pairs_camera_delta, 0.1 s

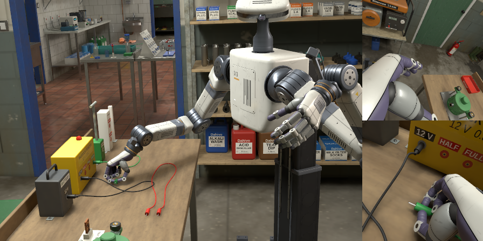R -263 258 1881, 2 100 -9, -100 3 6, 0, tips 18 36 105, 18 58 107, 7 44 64, -10 41 57, -22 42 52. L 232 15 1152, -82 50 28, 8 -39 92, 96, tips 15 12 123, 21 -106 124, 4 -106 125, -13 -107 122, -28 -104 102. Base. Camera 782, -4 -96 -29

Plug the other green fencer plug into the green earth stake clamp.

R: position x=-1 y=-33 z=+1 rotation rx=-0.3 ry=+3.9 rz=-0.7 thumb thumb_x=+4 thumb_y=+27 thumb_z=-20 index index_x=+7 index_y=-28 index_z=-23 middle middle_x=+0 middle_y=+1 middle_z=-1 ring ring_x=+0 ring_y=+1 ring_z=-1 little little_x=+0 little_y=+0 little_z=-1 | L: position x=+0 y=+0 z=+0 | base forward=+0 left=+0 turn_left=+0.0
